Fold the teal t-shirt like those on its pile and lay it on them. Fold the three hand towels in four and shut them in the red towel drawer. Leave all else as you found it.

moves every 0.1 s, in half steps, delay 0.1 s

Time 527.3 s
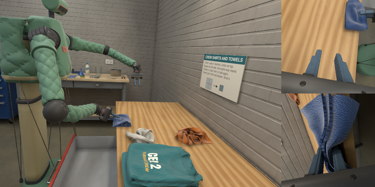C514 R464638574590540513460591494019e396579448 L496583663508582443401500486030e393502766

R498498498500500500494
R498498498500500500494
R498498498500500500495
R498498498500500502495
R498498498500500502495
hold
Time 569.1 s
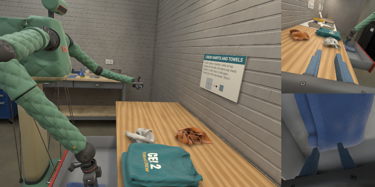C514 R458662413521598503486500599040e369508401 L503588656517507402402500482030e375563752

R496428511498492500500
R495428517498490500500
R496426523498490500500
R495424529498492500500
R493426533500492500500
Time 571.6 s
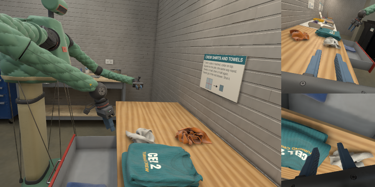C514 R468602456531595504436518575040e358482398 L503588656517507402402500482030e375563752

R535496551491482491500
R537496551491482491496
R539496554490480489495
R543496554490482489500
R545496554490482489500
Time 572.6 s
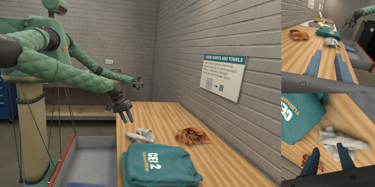C514 R491603482545589502420539545038e377508403 L503588656517507402402500482030e375563752

R559500553492482489503
R561500551491482491500e560556535
R561500551491482491500
R565500552490482489496
R565502550490482489495
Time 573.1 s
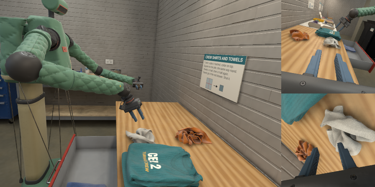C514 R508603496552586503417549528041e390521411 L503588656517507402402500482030e375563752

R569502552490482489500
R569504550491482491500
R573504551491480491500
R577504550490480489500
R577506548492482489500
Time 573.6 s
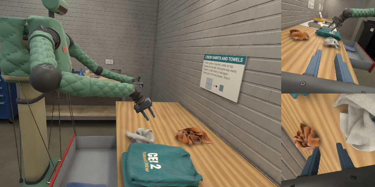C514 R527605509557582506418557509036e404533421 L503588656517507402402500482030e375563752

R579506548492482489503e568532560
R583508548490482489500
R578508544491482491496
R549504529
R518498511
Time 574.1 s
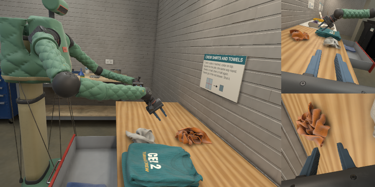C514 R548608521563577509423563491039e418540435 L503588656517507402402500482030e374563753

R498494500500500498500
hold
hold
hold
hold
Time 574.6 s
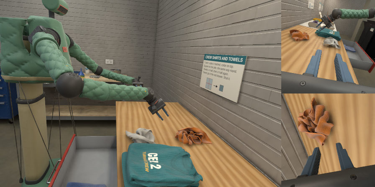C514 R550608522563577510424564489035e420541436 L502588656518507402402500482030e374563753

hold
R520512499498500511505
R540528496497500521500
R550534496496500527500
R545536493496500527500
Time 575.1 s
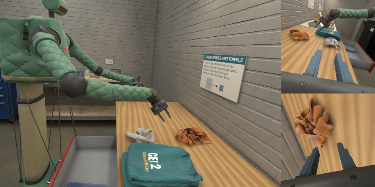C514 R555612522558581509420558488040e425541441 L502588656518507402402500482030e374563753

R540534496496500527500
R536534494496500525505
R530532495494500525500
R524532496494500525503
R518530499496500527500
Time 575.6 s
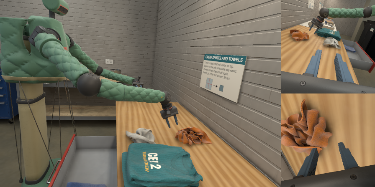C514 R566622520536593506408537486045e437542455 L503588656517507402402500483030e374563753

R512532500496500525500
R506532501497500519500
R504532501498500511500
R504530499499500506500
R504532499499500504500
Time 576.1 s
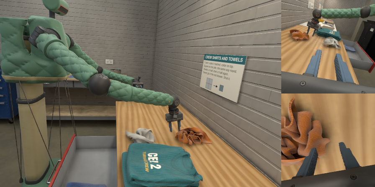C514 R570631520518598503403519485048e445545469 L503588656517507402402500483030e374563753

R504530499499502504500
R502532502499500504500
R500532500499500506500
R498530500e526510559
R498516500498500502500
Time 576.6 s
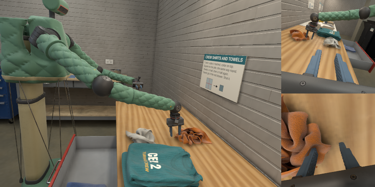C514 R571641520513599503402513485048e448548478 L503588657518507402402500482030e374563753

hold
hold
hold
hold
R492474499503500491497
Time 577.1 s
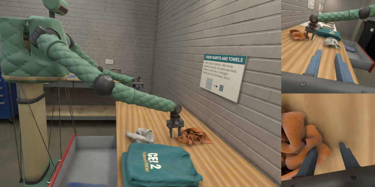C514 R571643520512599502402512485048e449548479 L502588657517507402402500482030e374563753

R488450500503500483494
R485440494503500479500
R486446500503500479500
R490458502503500479500
R495470507505500479496
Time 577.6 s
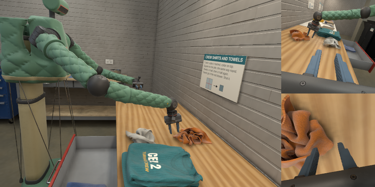C514 R569633520525597503404525486042e443545466 L502588656518507402402500482030e374563753

R501484508502496477500
R503492506498492474500
R503496508495488470500
R502496510495488470497
R502494512495488470507
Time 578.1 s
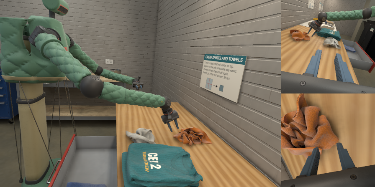C514 R569630522546589505413546481038e437546458 L503588656517507402402500482030e374563753

R500496514495488470500
R501500516495488470500
R503500516495488470496
R501502518495488470500
R501504518495490470496
